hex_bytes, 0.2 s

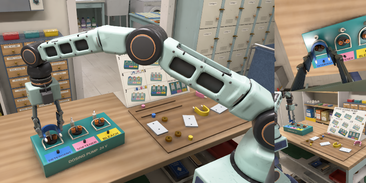R -299 508 664, 0 100 0, 81 1 58, 57. Base. Camera 635, 1 46 89, 100 -3 0

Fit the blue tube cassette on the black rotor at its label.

7E47FD835800800800A8C800800800
